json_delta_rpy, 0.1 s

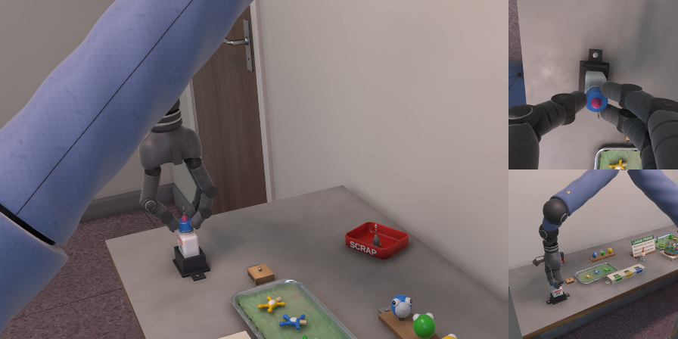R 696 3 101, 4 -2 -100, 85 -52 4, 15, tips 0 -18 176, 15 18 177, -15 19 177. Camera -149 -841 638, 73 58 -36, 59 -80 -9

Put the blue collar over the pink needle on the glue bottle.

{"arm": {"position": {"x": 0.4, "y": 0.2, "z": 0.1}, "rotation": {"roll": 0.2, "pitch": 0.2, "yaw": -1.8}, "grip": 0.00}}
